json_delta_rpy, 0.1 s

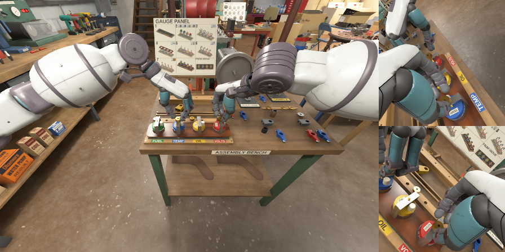R 685 -126 115, 5 1 -100, 94 33 5, 19, tips 22 38 153, 34 78 154, 9 77 154. L 687 46 113, -1 -3 -100, 6 100 -3, 15, tips 21 -41 153, 34 -76 154, 9 -76 154. Base. Head 0 43. Camera 262 0 449, 73 0 -68, 0 -100 0

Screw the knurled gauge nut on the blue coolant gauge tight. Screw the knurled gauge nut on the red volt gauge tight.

{"right": {"rotation": {"roll": 0.1, "pitch": -0.1, "yaw": 7.4}}, "left": {"rotation": {"roll": 0.2, "pitch": 0.1, "yaw": 7.4}, "grip": 0.15}}
